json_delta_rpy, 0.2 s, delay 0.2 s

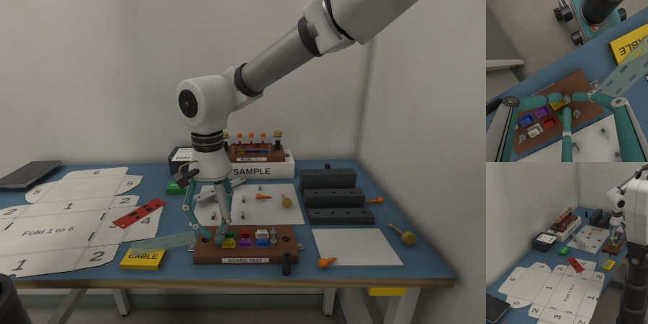R 252 -315 52, 0 0 -100, 83 56 0, 21, tips 0 -17 200, 14 9 199, -15 8 200. Base. Camera -218 -435 435, 91 11 -41, 10 -99 -4

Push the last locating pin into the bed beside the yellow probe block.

{"arm": {"grip": 0.03, "thumb": {"thumb_x": 0.0, "thumb_y": 3.6, "thumb_z": 0.0}, "index": {"index_x": -1.7, "index_y": -0.5, "index_z": 0.0}, "middle": {"middle_x": 2.5, "middle_y": -1.5, "middle_z": 0.0}}}
